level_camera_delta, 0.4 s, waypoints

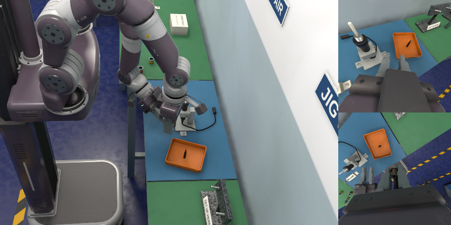R 77 848 733, 0 100 0, -33 0 -94, 21. L 87 990 890, 70 58 -41, -51 0 -86, 28. Base. Camera 1077, 6 73 68, 100 -9 0

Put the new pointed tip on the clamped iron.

R500500500500500500479 L477498657500500499500 B500500500
